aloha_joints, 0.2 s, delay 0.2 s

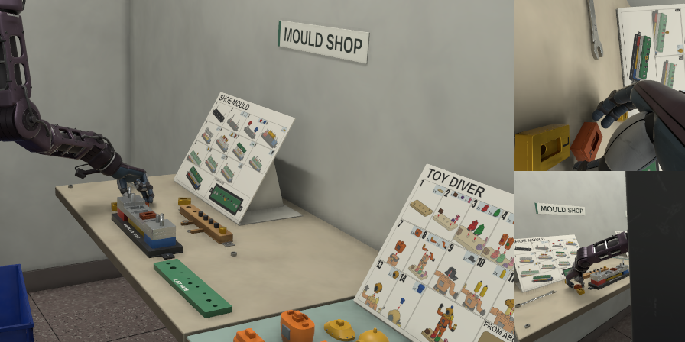R joints -2 14 -37 82 -36 -43 22, 406 -108 18, 26 -46 -85, 87 49 1, 47, tips 13 10 104, 20 69 105, 5 69 106, -8 34 53, -18 33 47. Torso joints 855. Base. Camera -188 -1756 594, 48 84 -27, 87 -49 4
[-0.035, 0.237, -0.652, 1.434, -0.622, -0.750, 0.378, 0.58, 0.013, 0.010, 0.104, 0.020, 0.069, 0.105, 0.005, 0.069, 0.106, -0.008, 0.034, 0.053, -0.018, 0.033, 0.047, 0.855, 0.000, 0.000, 0.000]

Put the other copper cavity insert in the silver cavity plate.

[-0.048, 0.263, -0.655, 1.535, -0.570, -0.815, 0.324, 0.57, 0.013, 0.010, 0.104, 0.020, 0.069, 0.105, 0.005, 0.069, 0.106, -0.008, 0.034, 0.055, -0.018, 0.033, 0.048, 0.855, 0.000, 0.000, 0.000]
